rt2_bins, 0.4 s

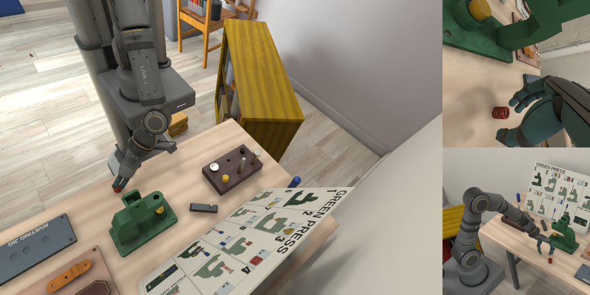R 376 -202 55, -35 -23 -91, 54 -84 1, 35, tips 12 16 104, 20 63 105, 6 63 105. Base. Camera 764 -235 672, -41 44 -80, 61 78 12

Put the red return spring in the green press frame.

0 127 110 123 143 108 109 145 128 128 128 128 128 128 128 128 128 128 128 128
